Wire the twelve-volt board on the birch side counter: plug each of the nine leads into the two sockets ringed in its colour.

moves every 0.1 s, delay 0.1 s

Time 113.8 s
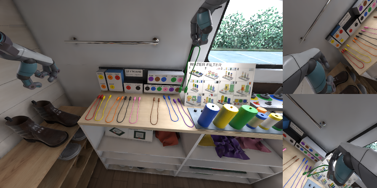C535 R562516360521598498509500600000t524551634i528567635m509556578e642502280 L397551339470595498488495401016t524467633i526416635m509446593e333512230 E500535

L485496497e498501489
L484496497499501501500e498502489
L484496497e498502489
L484496497499501500500e498503489
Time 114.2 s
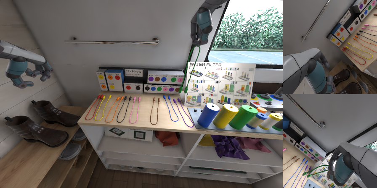C535 R562516360521598498509500600000t524551634i528567635m509556578e642502280 L390549337469595498487493401016t524467633i526416635m509446593e332513224 E500535

L485496497e499501490
L485497497499502501500e498503490
L485497498e498503491
L485498498499502500500e498505491
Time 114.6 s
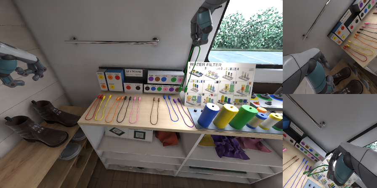C535 R562516360521598498509500600000t524551634i528567635m509556578e642502280 L385548336469595497485492401016t524467633i526416635m509446593e331514221 E500535

L485498497499502500500e498505490
L486498497499502500500e498504490
L486498497500502500500e499505492
L486498498500502499500e498507491
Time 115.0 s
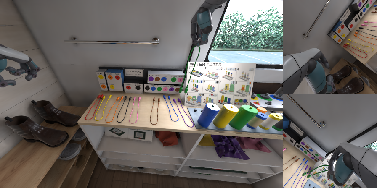C535 R562516360521598498509500600000t524551634i528567635m509556578e642502280 L379547335469595497482492402016t524467633i526416635m509446593e331516217 E500535

L487499498499503499500e498507492
L487499498499503499500e499505494
L488500498500503500500e499505493
L489500499500503499500e498507492
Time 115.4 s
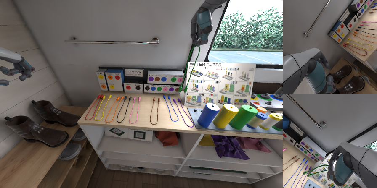C535 R562516360521598498509500600000t524551634i528567635m509556578e642502280 L373547334470595498478491403016t524467633i526416635m509446593e330520213 E500535

L490500499500504499500e499508496
L489500499500504499500e499508496
L490500500500504500500
L491500500500504499500
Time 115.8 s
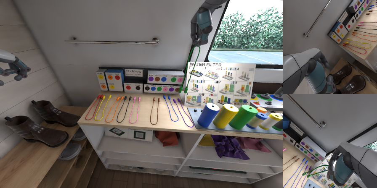C535 R562516360521598498509500600000t524551634i528567635m509556578e642502280 L368547334472596500472492404016t524467633i526416635m509446593e329524211 E500535

L492501500500504499500e499509498
L492501501500504499500e499509499
L493501502500505499500e499510501
L493501502501505499500e499509499
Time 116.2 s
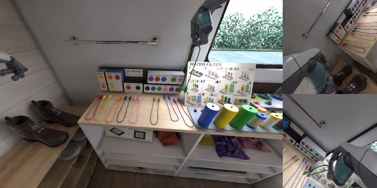C535 R562516360521598498509500600000t524551634i528567635m509556578e642501280 L366547335473596502466492406016t524467633i526416635m509446593e328527211 E500535

L494501502501505500500e499509500
L495500503501505500500e499508501
L496501504501505499500e499509503
L496500504501505499500e499510503
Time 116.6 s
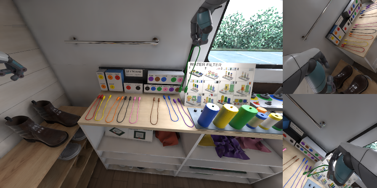C535 R562516360521598498509500600000t524551634i528567635m509556578e642502280 L363548336474597505459494409016t524467633i526416635m509446593e328531211 E500535

L497500504501505500500e499508503
L497500505501506500500e499508504
L498499505501506500500e500505505
L498499505501506500500e499505504
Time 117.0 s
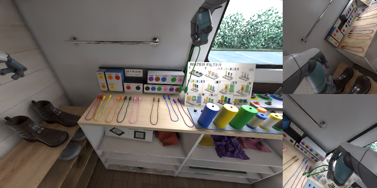C535 R562516360521598498509500600000t524551634i528567635m509556578e642501280 L362547338475597509453496412016t524467633i526416635m509446593e328533212 E500535

L499499506502505500500e499504504
L499498506502505500500e499505505
L500498506501506500500e500505506
L500498506501506500500e500504506
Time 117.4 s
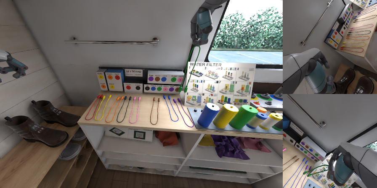C535 R562516360521598498509500600000t524551634i528567635m509556578e642501280 L362546341476596513445498417016t524467633i526416635m509446593e328535214 E500535

L500498507502506500500e500503506
L500498507502505500500
L500497507502505501500
L501496507502505501500
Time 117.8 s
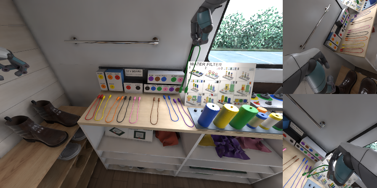C535 R562516360521598498509500600000t524551634i528567635m509556578e642501280 L362545344477596517438500421016t524467633i526416635m509446593e328536217 E500535

L501496507502506501500
L501496507502506501500e500500505
L501496506502505501500e500499504
Re500499498 L501495506502505501500e500497504
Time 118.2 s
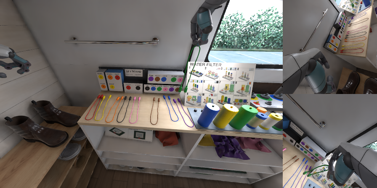C535 R562517360521598498509500600000t524551634i528567635m509556578e642502280 L363544347478595522432501426016t524467633i526416635m509446593e328538219 E500535

L501496506502505501500e501500506
L501493507503505502500e501500507
Re500500499 L501494507502505502500e501497506
L501495506502505502500e501497505
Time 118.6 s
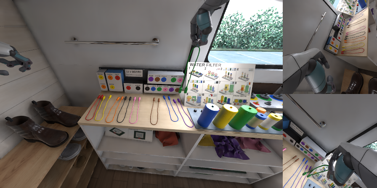C535 R562517360521598498509500600000t524551634i528567635m509556578e642502280 L363543349477594526428502430016t524467633i526416635m509446593e328538221 E500535

Re500500499 L501493506502505501500e501496504
L501494506502505501500e501498505
Re500500499 L500493506502504502500e501496504
L501494505502504502500e502497504
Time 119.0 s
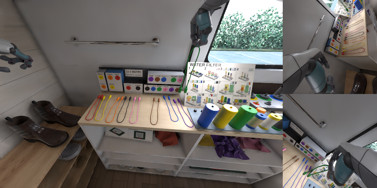C535 R562517360521598498509500600000t524551634i528567635m509556578e642501280 L363540352477593530423502436016t524467633i526416635m509446593e329536224 E500535

L501494505502504502500e502497503
L501494504502504501500e502497503
L500494504502503502500e502496503
L500494504502503502500e501496503
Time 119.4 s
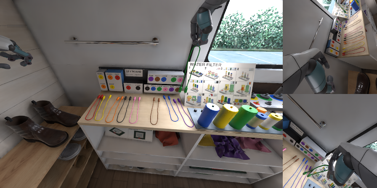C535 R562516360521598498509500600000t524551634i528567635m509556578e642501280 L364537354477591534420502440016t524467633i526416635m509446593e329534225 E500535

L500493504502503502500e501497503
L500494504502503501500e502496502
L500495503502503501500e501496502
L499494503501502501500e501496502
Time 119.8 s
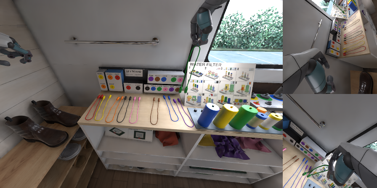C535 R562516360521598498509500600000t524551634i528567635m509556578e642501280 L364534356477590537417502444016t524467633i526416635m509446593e329532226 E500535

L499495502501502502500e501496502
L499495503501502502500
L500495503502502501500
L500496502501502501500
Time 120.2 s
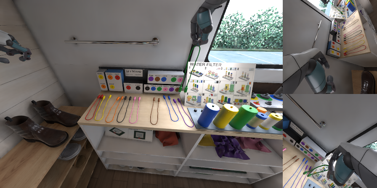C535 R562516360521598498509500600000t524551634i528567635m509556578e642501280 L363532357476589539416501446016t524467633i526416635m509446593e329531227 E500535

L500496501501502501500
L500496502501502501500
L499496502501501501500
L499496502501501501500e501496500
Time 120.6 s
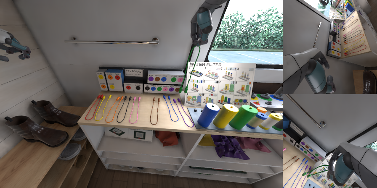C535 R562516360521598498509500600000t524551634i528567635m509556578e642501280 L363531358476588541414501448016t524467633i526416635m509446593e329531227 E500535

L499497501501501501500e501494499
L500497500
L500498500501501501500
L499498501
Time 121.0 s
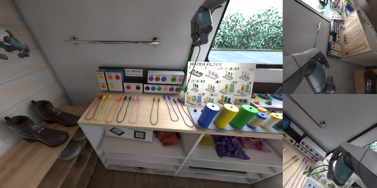C535 R562516360521598498509500600000t524551634i528567635m509556578e642501280 L363529358475587543414500449016t524467633i526416635m509446593e330529227 E500535

L499499501
hold
L500499500
hold
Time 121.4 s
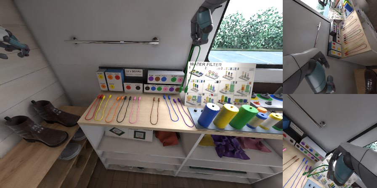C535 R562516360521598498509500600000t524551634i528567635m509556578e642501280 L363529358475587543414500450016t524467633i526416635m509446593e330529227 E500535

hold
hold
hold
hold
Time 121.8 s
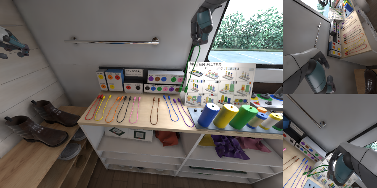C535 R562516360521598498509500600000t524551634i528567635m509556578e642501280 L363528358475587543414500450016t524467633i526416635m509446593e330529228 E500535

hold
hold
hold
Re501491494
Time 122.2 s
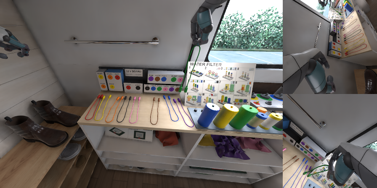C535 R562516360521598498509500600000t524551634i528567635m509556578e642501280 L363528358475587543414500450016t524467633i526416635m509446593e330529227 E500535

Re501481488
Rt501506496e500477486
Rt502507496i501494497e500479486
Re499479486
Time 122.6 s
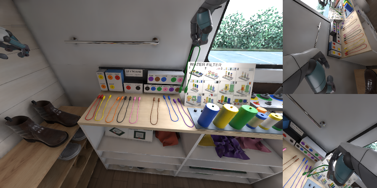C535 R562516360521598498509500600000t524551634i528567635m509556578e642493275 L363529358475587543414500450016t524467633i526416635m509446593e330529228 E500535

Rt501506497i500496498e499480486
R501499500e498481487
Re498485490 L500500500
hold
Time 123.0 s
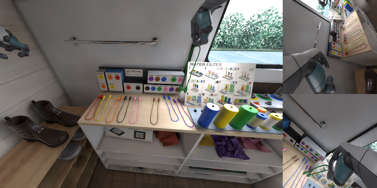C535 R562516360521598498509500600000t523551634i527567635m509556578e641487271 L363529358475587543414500450016t524467633i526416635m509446593e330529227 E500535

hold
hold
hold
hold
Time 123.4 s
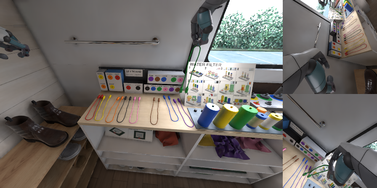C535 R562516360521598498509500600000t523551634i527567635m509556578e641485269 L363529358475587543414500450016t524467633i526416635m509446593e330529227 E500535

hold
R498500500500496500500e503508503
R495501500500491500500e505516506
R491503500500489500500e505521510
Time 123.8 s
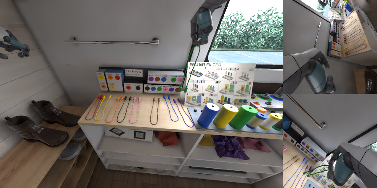C535 R561516360521598499505500600000t523551634i527567635m509556578e641486270 L363529358475587543414500450016t524467633i526416635m509446593e330529228 E500535

R487504500500489500500e502519512
R480504500500489500500e498518516
R475505499500489500500e495518519
R469507499499489500500e491520524
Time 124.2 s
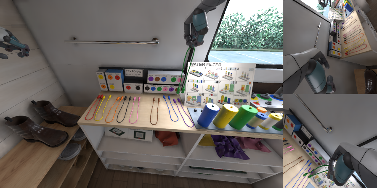C535 R555517360521598503490500599000t523551634i527567635m509556578e642494275 L363529358475587543414500450016t524467633i526416635m509446593e330529228 E500535

R466508500499489501500e488515523
R460509501500489501500
R455509500500489500500
R450509499500489500500
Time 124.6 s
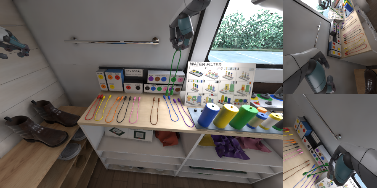C535 R538521360520598506472500596000t523551634i527567635m509556578e635499286 L363528358475587543414500450016t524467633i526416635m509446593e330529227 E500535

R447511499500489500500e474496523
R447512500500489501500e473495522
R447511500500489501500t501506496i501495498e471497523
R447511500500489501500t501507496i501494497e469500524
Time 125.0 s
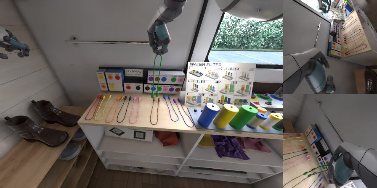C535 R519525360519598508460500591000t523551634i527567635m509556578e627498294 L363529358475587543414500450016t524467633i526416635m509446593e330529227 E500535

R446512500500489501500t501506496i501495497e469501523
R446511500500489501500t501507496i501494497e467501522
R446511499500488500500t502508495e467501521
R447512499500488500500t502509494i502492496e465503521
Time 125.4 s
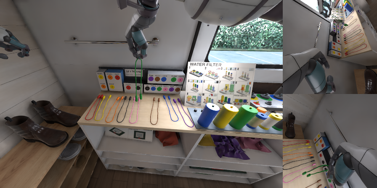C535 R497529360518598511446501584000t523551634i528567635m509556578e613498303 L363529358475587543414500450016t524467633i526416635m509446593e330529227 E500535

R446511499501489501500t502510494e463503520
R447512500501489501500t502511493i502491495e463505519
R447512500500489501500e462506518
R447511500500489501500e461507517
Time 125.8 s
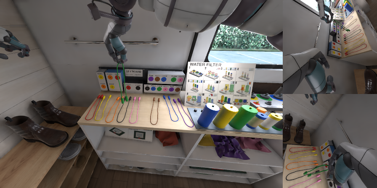C535 R475534361516598514433501574000t524551634i529567635m509556578e598499312 L363529358475587543414500450016t524467633i526416635m509446593e330529228 E500535

R446511499500489501500e460506515
R446511499501489501500e458507514
R447511500501489500500e459507512
R449511500500489501500e459509511
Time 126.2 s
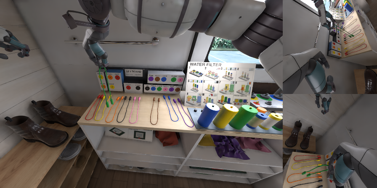C535 R453539361514598516422501563000t524551634i529567635m509556578e581501318 L363529358475587543414500450016t524467633i526416635m509446593e330529228 E500535

R452510500500489501500e463510509
R458510500500489501500e466512508
R462508500501488501500e471511506
R467507500501489501500
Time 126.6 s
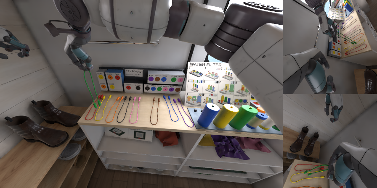C535 R432543361511598518412501548000t524551634i529567635m509556578e561506323 L363529358475587543414500450016t524467633i526416635m509446593e330529227 E500535

R472506499500489501500
R477504499500489500500t501510494i500492496
R483503500500489500500t501507496i500495497
R490502500t501508496i500494497
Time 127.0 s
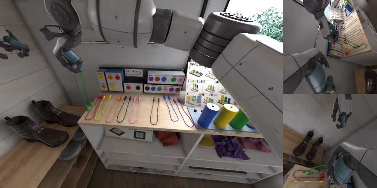C535 R422545361508598519407501536000t524551634i528567635m509556578e555509324 L363529358475587543414500450016t524467633i526416635m509446593e330529227 E500535

R497501501500498501500t501506497i501496498
hold
hold
R498500499500495500500
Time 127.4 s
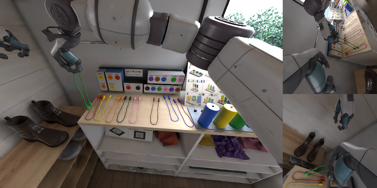C535 R421545361507598520405500532000t524551635i528567636m509556578e553511325 L363529358475587543414500450016t524467633i526416635m509446593e330529227 E500535

R495501499500491500500
R496501500500489500500e497508502
R499501500500489500500e499508502
R501500501500489500500
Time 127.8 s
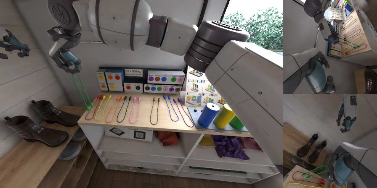C535 R419545361505598520402500521000t524551635i528567636m509556578e552513325 L363529358475587543414500450016t524467633i526416635m509446593e330529227 E500535

R501501500500490500500
R500505500500493500500
R500512500
R500519500e502509502
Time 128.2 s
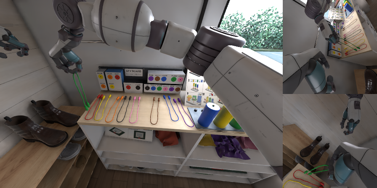C535 R420547361502598521400500508000t524551635i528567636m509556578e552517326 L363528358475587543414500450016t524467633i526416635m509446593e330529228 E500535

R502523500e506509501
R510523499e514510502 Le500496499
R519518498e523510501
R527519498e528512501
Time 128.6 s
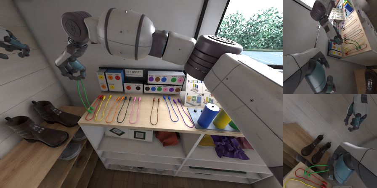C535 R422556361502598521400500509000t524551635i528567636m509556578e555521327 L363529359475587543414500450016t524467633i526416635m509446593e330528227 E500536

R528514498t501507496i501495497e529510500
R531520496499500500500t501506497e532512499
R534524495e535515498
R537525495i500495498e538514496
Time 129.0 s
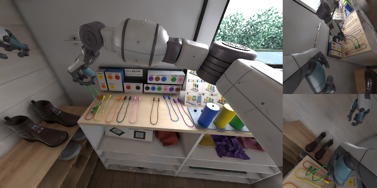C535 R436564359502598521400500509000t524551635i528567636m509556578e571527326 L363528358475587543414500450016t524467633i526416635m509446593e330528227 E500535

R538528495e538518495
R537529495e539517493
R536529495t501507496i501494497e536517492
R534531495i501495497e535517491
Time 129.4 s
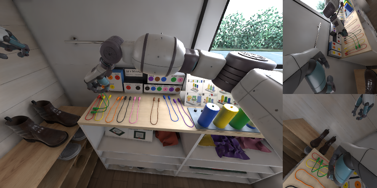C535 R449574357502598521400500509000t523551635i527567636m509556578e582532324 L363529358475587543414500450016t524467633i526416635m509446593e330529227 E500535

R532533495
R529536495
R528538496
R527538496e527520489
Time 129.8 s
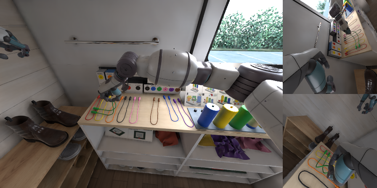C535 R463590355502598521400500509000t523551635i527567636m509556578e598543320 L363529358475587543414500450016t524467633i526416635m509446593e330529227 E500535

R526537495e524518489
R523535496e522518489
R520532497e518517490
R517528497e516513491
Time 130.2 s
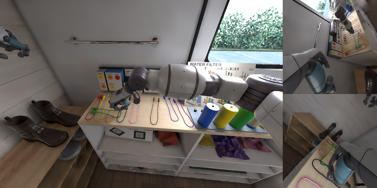C535 R472603353502598521400500509000t523551635i527567636m509556578e606548316 L363529358475587543414500450016t524467633i526416635m509446593e330529227 E500535

R514524497
R511518499
R507512499
R503506499
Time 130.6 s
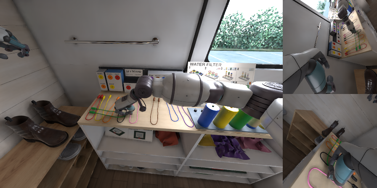C535 R477612353502598521400500509000t523551635i527567636m509556578e611553313 L363529358475587543414500450016t524467633i526416635m509446593e330529227 E500535

hold
Rt501508496i501493497
Rt502509495
Ri502491496
Rt502510494
hold
Rt501504496i500497497m500499504
Rt500491499i498508499m500498509
